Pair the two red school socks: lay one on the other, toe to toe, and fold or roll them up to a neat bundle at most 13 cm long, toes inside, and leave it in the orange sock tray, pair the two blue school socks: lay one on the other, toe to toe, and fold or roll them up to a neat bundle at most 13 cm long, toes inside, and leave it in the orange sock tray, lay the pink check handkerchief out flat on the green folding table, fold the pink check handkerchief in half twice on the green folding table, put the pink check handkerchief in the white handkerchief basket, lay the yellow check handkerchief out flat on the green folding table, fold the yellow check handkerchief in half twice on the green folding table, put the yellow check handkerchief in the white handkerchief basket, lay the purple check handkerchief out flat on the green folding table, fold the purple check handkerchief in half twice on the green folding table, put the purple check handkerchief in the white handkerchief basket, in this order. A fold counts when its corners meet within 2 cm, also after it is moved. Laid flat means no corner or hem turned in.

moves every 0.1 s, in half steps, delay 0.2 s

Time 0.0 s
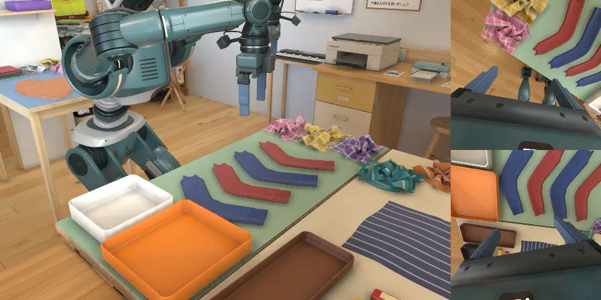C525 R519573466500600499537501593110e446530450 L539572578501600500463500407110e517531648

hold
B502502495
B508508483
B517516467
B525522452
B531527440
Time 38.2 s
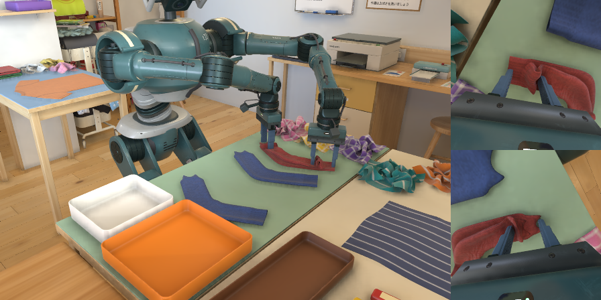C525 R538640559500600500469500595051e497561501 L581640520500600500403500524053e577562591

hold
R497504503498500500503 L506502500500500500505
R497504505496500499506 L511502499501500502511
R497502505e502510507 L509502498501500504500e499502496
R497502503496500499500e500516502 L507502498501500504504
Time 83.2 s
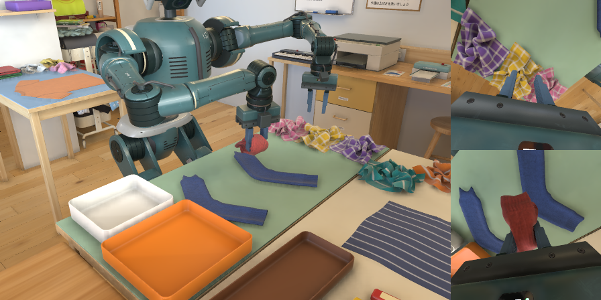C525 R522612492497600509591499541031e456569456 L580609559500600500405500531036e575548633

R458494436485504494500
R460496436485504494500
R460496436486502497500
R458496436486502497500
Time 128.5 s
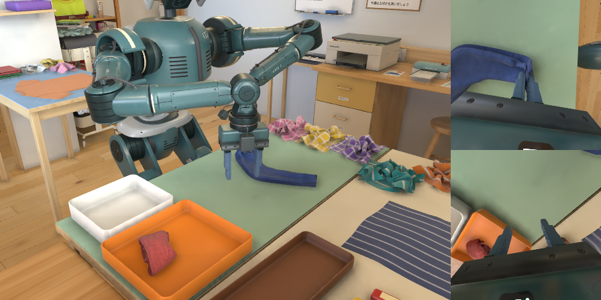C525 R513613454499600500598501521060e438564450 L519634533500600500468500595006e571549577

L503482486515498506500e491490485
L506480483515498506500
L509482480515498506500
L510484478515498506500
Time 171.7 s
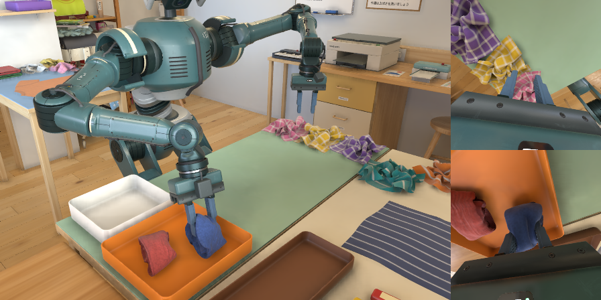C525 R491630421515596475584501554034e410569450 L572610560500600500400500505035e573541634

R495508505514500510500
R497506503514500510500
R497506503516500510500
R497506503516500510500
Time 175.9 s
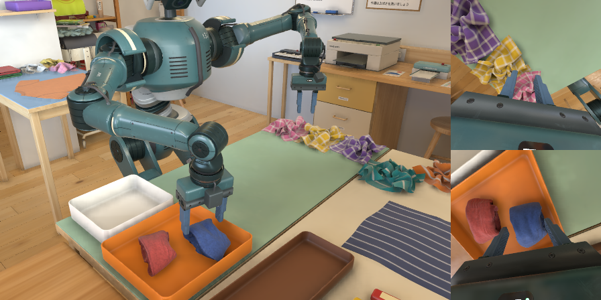C525 R490625422491599513584500554074e428567449 L572610560500600500400500505035e573541634

R493472513491500496500
R488472524493500494500
R481474532493500494500
R478480540493500496500
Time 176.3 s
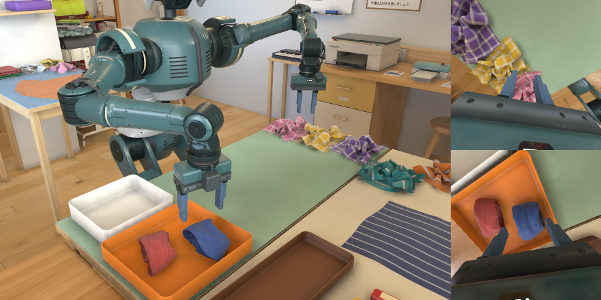C525 R490618423494599509584501554077e423564448 L572610560500600500400500505035e573541634

R475484543493500496500
R478488540495500497503
R481492532497500497500
R488496522499500498500
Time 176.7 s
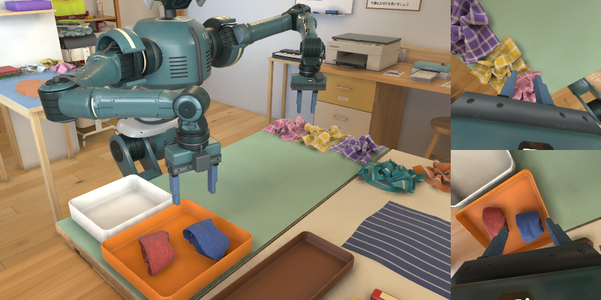C525 R485613432498600502584501554077e413563449 L572610560500600500400500505035e573541634

R494498509
hold
R500500500
hold
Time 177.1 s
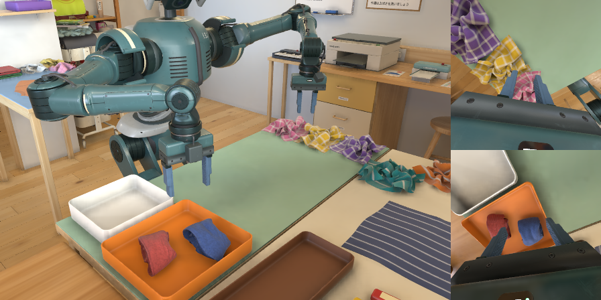C525 R482611437500600499584500554080e408562450 L572610560500600500400500505035e573541634

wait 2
R499500498500506500500
R496500493500512500503
R494500490500516500500
R493502488500520500503
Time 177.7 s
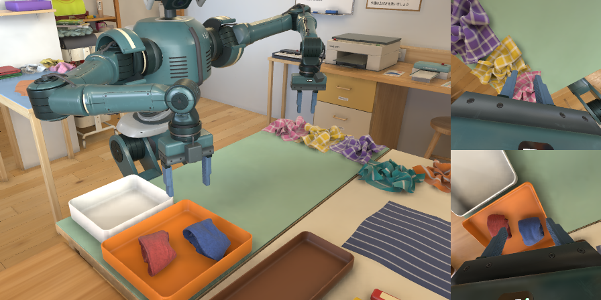C525 R482611436500600500585500553080e408562450 L572610560500600500400500505035e573541634

R491502485500524500500
R491502485500528500500
R490502483500532500500
R490502481500534500505
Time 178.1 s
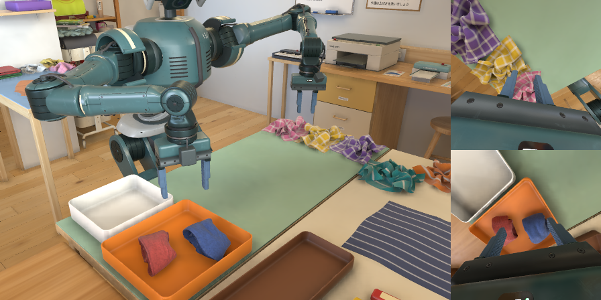C525 R480612433500600500593500537085e407563450 L572610560500600500400500505035e573541634

R490502483500536502500e496494501
R490502483500536502500e491492502
R490504483498534500500
R488504483500534500505
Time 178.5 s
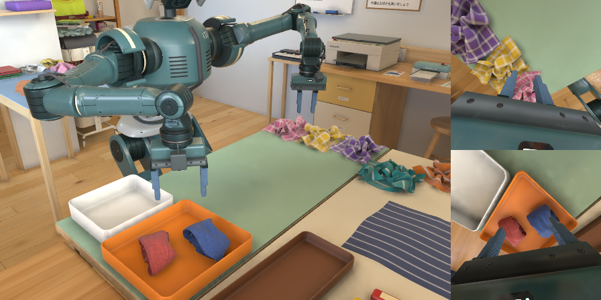C525 R478612430499600500599501515090e406562450 L572610560500600500400500505035e573541634

R490504483500536500500
R491504485500536500500
R491506485500536500500
R491506485500534500505
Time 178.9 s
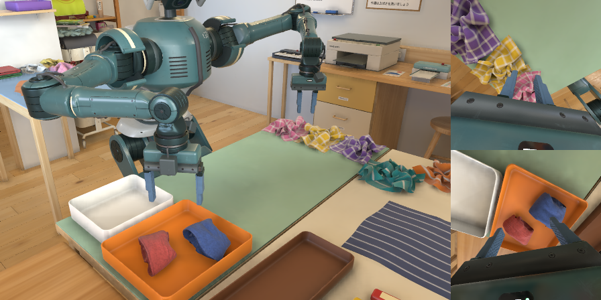C525 R476613426500600500599500485095e405562451 L572610560500600500400500505035e573541634

R491506485500534500500
R491506485500536500500
R491508487500534502500
R491508487500534502505
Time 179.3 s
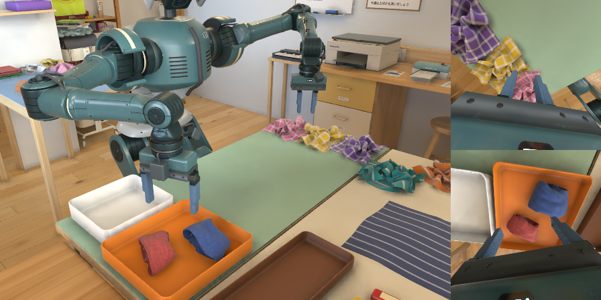C525 R474614423500600500591500459100e404562451 L572610560500600500400500505035e573541634

R493508488500536500500
R493508488498534500500
R493508488498534500500
R493510488500534500504
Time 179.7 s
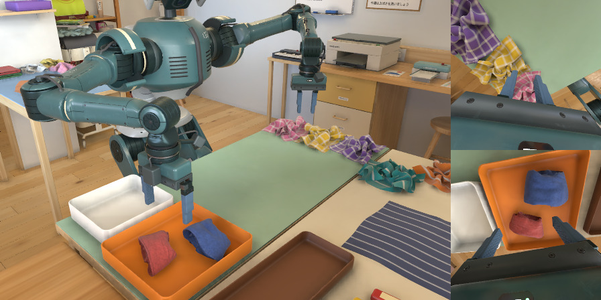C525 R472616420499600500577501436105e404563451 L572610560500600500400500505035e573541634

R493512488500530500500
R492514490500526500500
R493520488500522500500
R493526488500518500500
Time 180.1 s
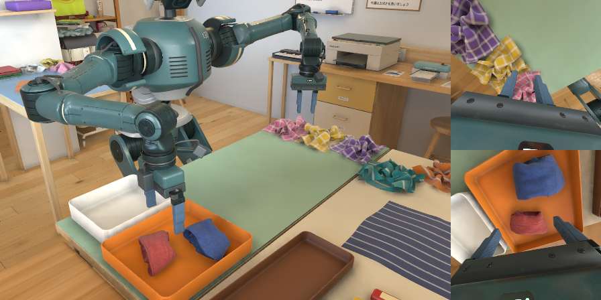C525 R470618417499600500560500420109e403564451 L572610560500600500400500505035e573541634

R494530490500516500500
R494532492500516500500
R495532495500514500500
R499530498500510500500
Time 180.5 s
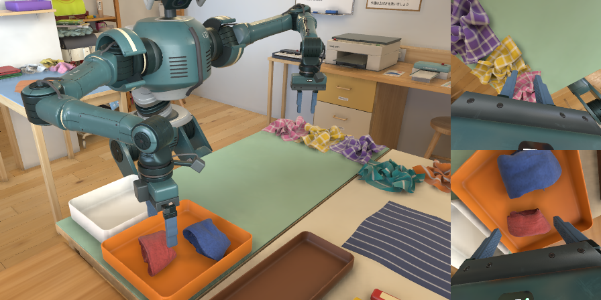C525 R469623415500600500549501413109e403565451 L572610560500600500400500505035e573541634

R498526500500506500500
R500526500
R500524500
R500524500
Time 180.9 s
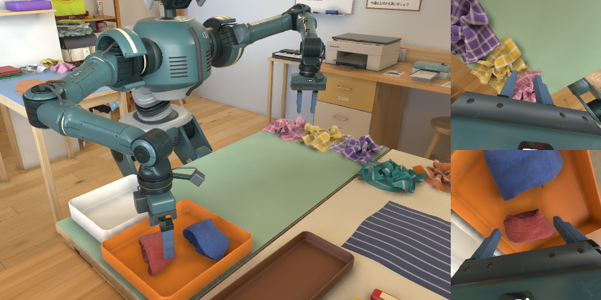C525 R468630415500600501542501409109e403567451 L572610560500600500400500505035e573541634

R500522500
R500520500
R500516500
R500514500
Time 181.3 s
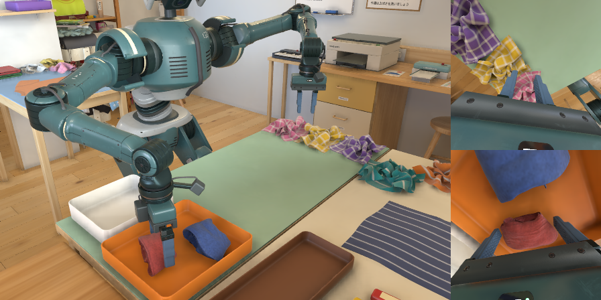C525 R468636415500600501542501409109e404569451 L572610560500600500400500505035e573541634

R500512500
R500508500500500500496
R500504498
R501502496498500500495
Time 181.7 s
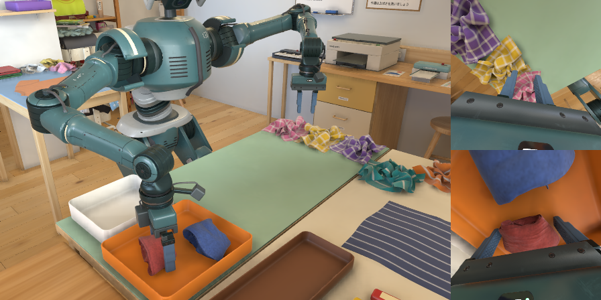C525 R468638415500600501542501409107e404570451 L572610560500600500400500505035e573541634

R503500497
R501500496500500500493
R501500494
R503500495500500500495
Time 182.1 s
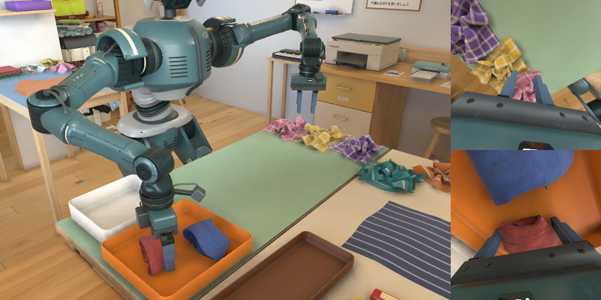C525 R469639414500600500542500409100e405570451 L572610560500600500400500505035e573541634

R503500497
R503500497500500500494
R501500494
R501500494500500500495
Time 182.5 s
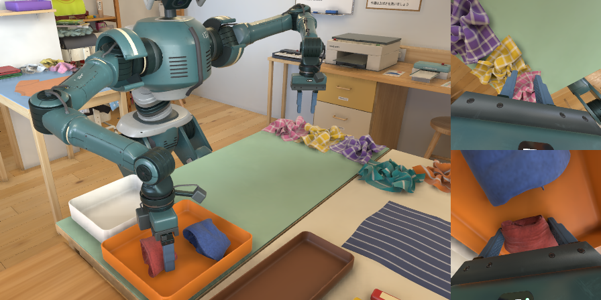C525 R469639413500600500542500409083e406570451 L572610560500600500400500505035e573541634

R501500496
R503500497500500500494
R503500497
R501500496500500500495
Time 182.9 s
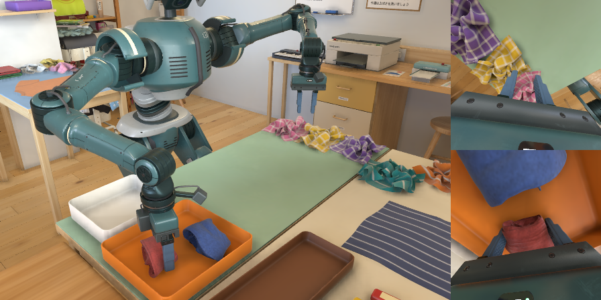C525 R470639412500600500542500409073e407571451 L572610560500600500400500505035e573541634

R501500496
R503500497
hold
R500500498
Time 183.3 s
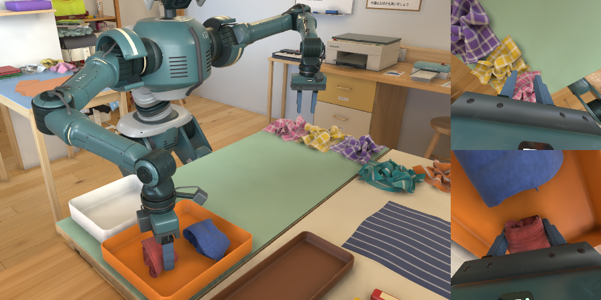C525 R470639411500600500542501409066e407571451 L572610560500600500400500505035e573541634

hold
hold
R500500500500500500507
hold
hold
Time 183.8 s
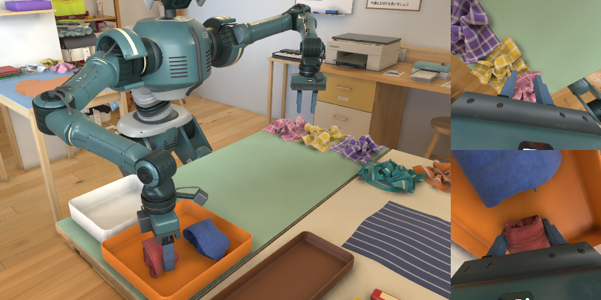C525 R470639411500600500542500409066e408571451 L572610560500600500400500505035e573541634

R500500502
hold
hold
hold
hold
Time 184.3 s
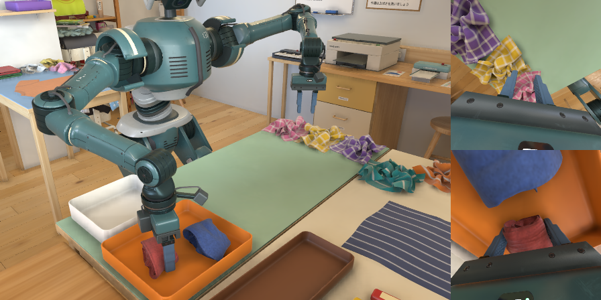C525 R470639411500600500542500409073e408571451 L572610560500600500400500505035e573541634

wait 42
R500500500500500500506
hold
hold
hold
R500500500500500500507
hold
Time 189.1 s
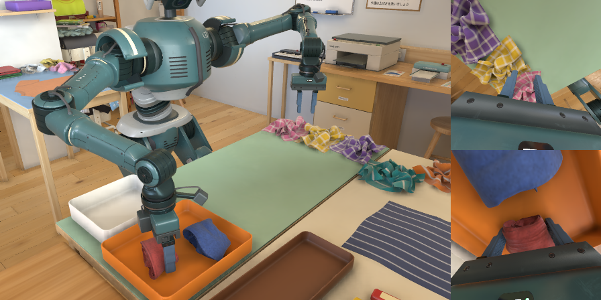C525 R470639411500600500542501409079e408571451 L572610560500600500400500505035e573541634

R500500500500500500506
R500500502
R500500502500500500506
hold
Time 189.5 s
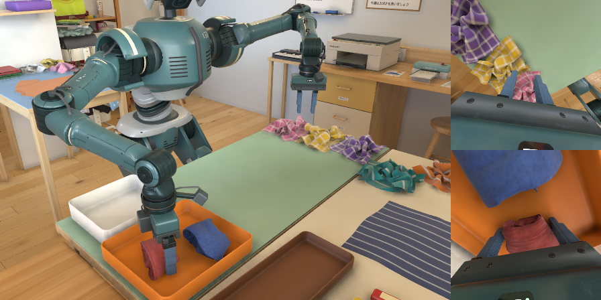C525 R470639411500600500542501409092e408571451 L572610560500600500400500505035e573541634

R500498500
R500486500e500490498
R500472500e496484499
R500462502e494484499
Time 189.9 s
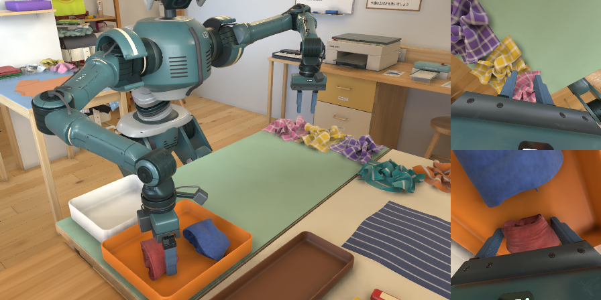C525 R470638411500600500542501409098e408571451 L572610560500600500400500505035e573541634

R500456502
R500448500
R500446502500498500497
R501452504500494500500
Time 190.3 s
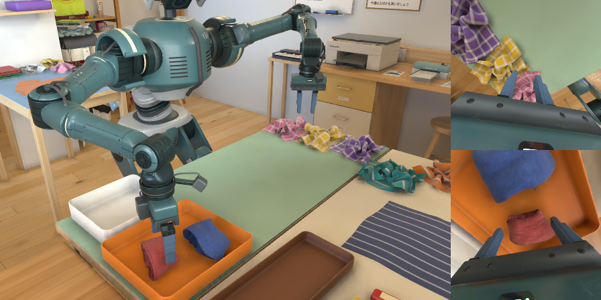C525 R470631411500600500542500409098e406567451 L572610560500600500400500505035e573541634

R501458511500488500493
R506464524500482500500
R513466540500476500494
R518470558502474500500
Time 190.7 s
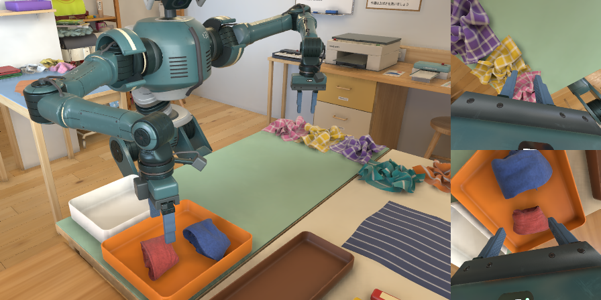C525 R470620413500600500547500412089e405564451 L572610560500600500400500505035e573541634

R522476569502472500494
R524478576500472500500
R527480581500474500494
R525486579502474500500
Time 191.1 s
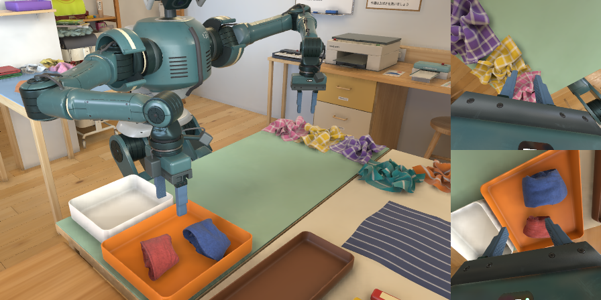C525 R473614424500600500562500422077e403563451 L572610560500600500400500505035e573541634

R526490575502474500495
R526492568502472500500
R524496562502472500495e520492495
R523498557500472500500
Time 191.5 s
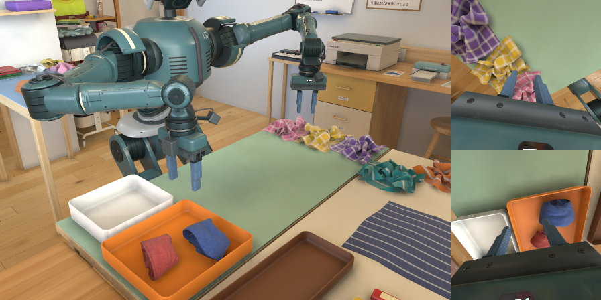C525 R479611441499600500577500436065e405562451 L572610560500600500400500505035e573541634

R525496558500472500494
R525496558502472499500
R525498556502472499495
R524498553500472500500
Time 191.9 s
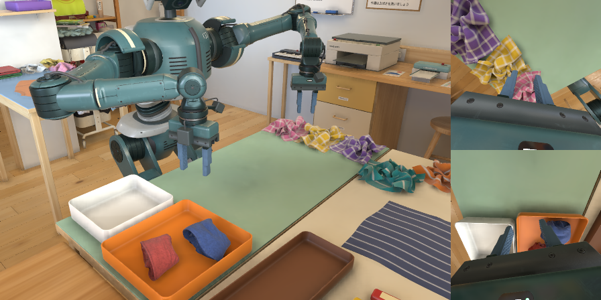C525 R485610456499600500590500456054e410561449 L572610560500600500400500505035e573541634

R524498553500472500496
R522498551500474500500
R521500547500476500497
R519500538500480500500
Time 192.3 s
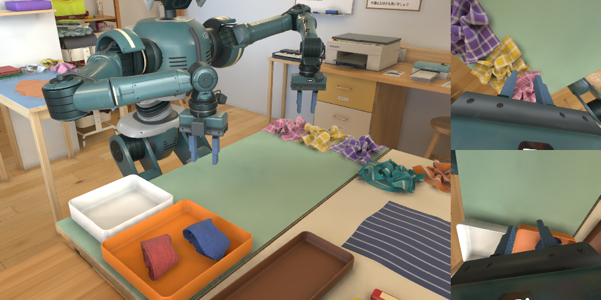C525 R489609466500600499596500473045e417562449 L572610560500600500400500505035e573541634

R517500531502482500500
R512500526502486500500
R510500519500490500500
R505500512500494500500
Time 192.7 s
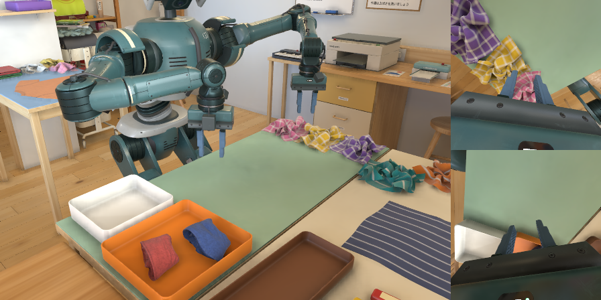C525 R493609475499600499599501489042e424562448 L572610560500600500400500505035e573541634

R501500502500498500497
R500500500
hold
hold
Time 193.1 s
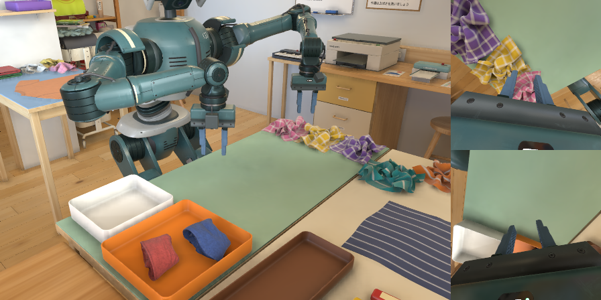C525 R494609478499600499600501494039e426563448 L572610560500600500400500505035e573541634

hold
B499501500
B497505500
B495512500
B492518500
B490524500
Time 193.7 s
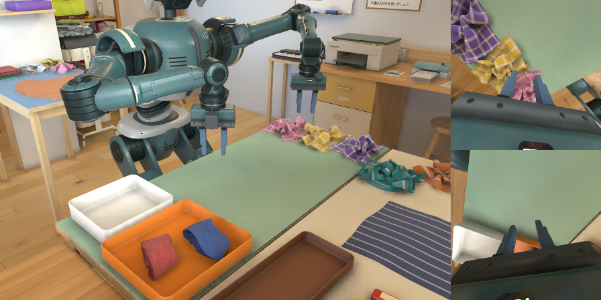C525 R495609478499600500600501494039e426563449 L572610560500600500400500505035e573541635

B488528500
B487532500
B486534500
B485535500
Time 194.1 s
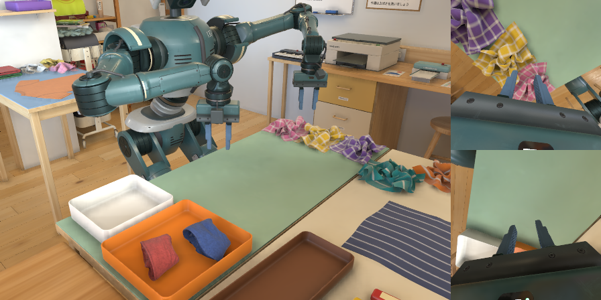C525 R498609487499600500600501494039e430563459 L575610569500600500400500505035e577541644

B485534500
B485534500
B486532500
B488528500
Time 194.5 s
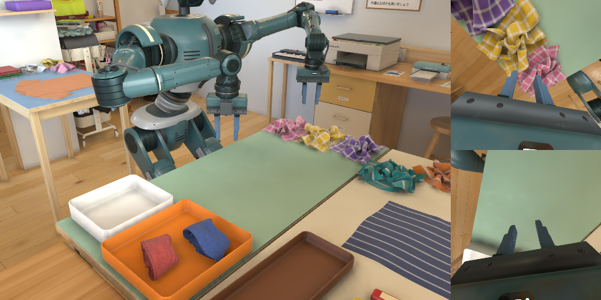C525 R504609504499600499600501494039e435563475 L581610586500600500400500505035e582541660

B490523500
B492518500
B495512500
B498506500
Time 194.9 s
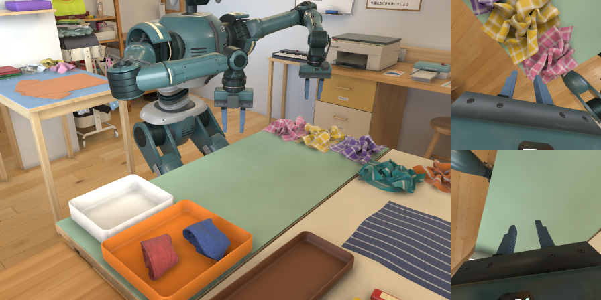C525 R508609516499600499600501494039e440563487 L585610598500600500400500505035e587541673

hold
hold
hold
hold
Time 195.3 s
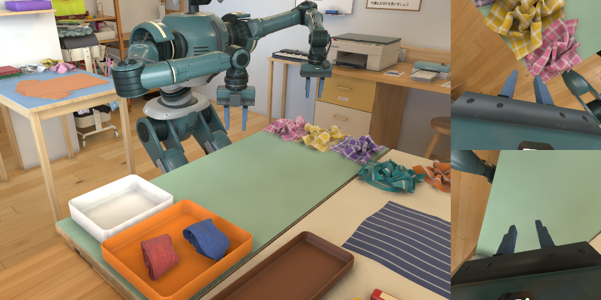C525 R510609520499600499600501494039e441563491 L587610603500600500400500505035e588541676

hold
R500500506500496500500 L495500503
R502500515499492498500 L490500508
R504500524499488498500 L485500511500498500500
R506500526499484498500 L483502512500496500497
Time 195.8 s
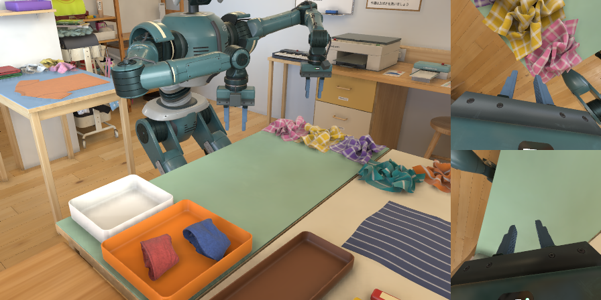C525 R510609520499600499600501495039e442563491 L586610603500600500400500505035e588541676

R507500531497480497500 L480502514
R507500537497478497500 L479504517500498500500
R510500542497476495500 L477506519500496500500
R512500544497474495497 L473508518
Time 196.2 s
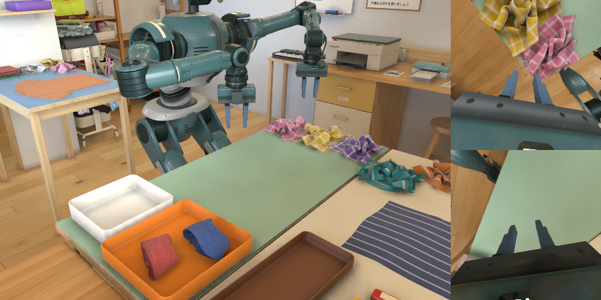C525 R511609526501600498600499507039e445563491 L583610605500600500400500504032e587542679

R510502542497474495500 L473508516500496502500
R510502542497474495500 L475510516
R512502542499474498500 L480512515498496500500
R512500542497474497500 L480514515498496500497
